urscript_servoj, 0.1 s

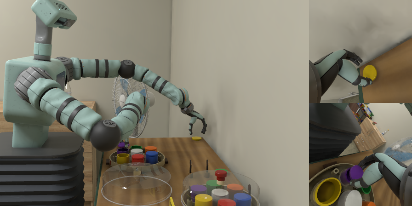R joints 57 44 -53 116 118 -87 -17, 346 -42 923, 0 0 -100, -42 91 0, 42, tips 13 10 105, 18 64 105, 4 65 105. L joints 94 37 -112 52 93 -47 81, 705 229 894, 0 -1 -100, -95 -30 0, 55, tips 13 -6 105, 18 -73 105, 3 -73 105. Torso joints 257. Base. Camera 348 -1365 1330, 9 98 -18, 100 -9 2
servoj([0.9942, 0.7695, -0.9207, 2.0197, 2.0558, -1.5130, -0.2942]) # right
rq_move(123) # right
set_thumb([0.013, 0.010, 0.105]) # right
set_index([0.018, 0.064, 0.105]) # right
set_middle([0.004, 0.065, 0.105]) # right
servoj([1.6447, 0.6437, -1.9583, 0.9033, 1.6253, -0.8274, 1.4089]) # left
rq_move(83) # left
set_thumb([0.013, -0.006, 0.105]) # left
set_index([0.018, -0.073, 0.105]) # left
set_middle([0.003, -0.073, 0.105]) # left
set_torso([0.257])
set_base([0.000, 0.000, 0.0000])

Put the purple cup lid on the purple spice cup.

servoj([0.9925, 0.7707, -0.9202, 2.0201, 2.0549, -1.5122, -0.2955]) # right
rq_move(170) # right
set_thumb([0.014, 0.024, 0.103]) # right
set_index([0.018, 0.053, 0.104]) # right
set_middle([0.004, 0.061, 0.104]) # right
rq_move(73) # left
set_thumb([0.013, -0.003, 0.105]) # left
set_index([0.018, -0.076, 0.105]) # left
set_middle([0.003, -0.076, 0.105]) # left
set_base([0.000, 0.000, 0.0001])
